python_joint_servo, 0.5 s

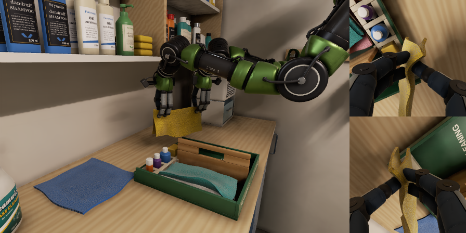R joints -36 21 85 -41 -88 -113, 570 40 188, 8 -1 -100, -82 57 -7, 1, tips 0 -16 145, 12 1 146, -12 4 146. L joints 0 21 86 24 -69 144, 664 175 189, 7 -2 -100, 82 -57 7, 1, tips 0 12 144, 12 -5 146, -12 -7 144. Torso joints 820. Base. Camera 292 811 386, 43 -86 -27, -89 -45 2
right.servo_j([-0.635, 0.374, 1.483, -0.711, -1.532, -1.979])
right.gripper.move(0.001)
right.move_thumb(0.000, -0.016, 0.145)
right.move_index(0.012, 0.001, 0.146)
right.move_middle(-0.012, 0.004, 0.146)
left.servo_j([-0.004, 0.360, 1.505, 0.417, -1.210, 2.514])
left.gripper.move(0.001)
left.move_thumb(0.000, 0.012, 0.144)
left.move_index(0.012, -0.005, 0.146)
left.move_middle(-0.012, -0.007, 0.144)
torso.move(0.820)
base.move(0.000, 0.000, 0.000)

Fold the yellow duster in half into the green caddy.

right.servo_j([-0.656, 0.343, 1.541, -0.707, -1.645, -1.875])
right.gripper.move(0.000)
right.move_thumb(0.000, -0.005, 0.140)
right.move_index(0.012, -0.008, 0.142)
right.move_middle(-0.012, -0.006, 0.142)
left.servo_j([-0.023, 0.363, 1.510, 0.443, -1.278, 2.422])
left.gripper.move(0.000)
left.move_thumb(0.000, 0.003, 0.140)
left.move_index(0.012, 0.005, 0.141)
left.move_middle(-0.012, -0.002, 0.142)
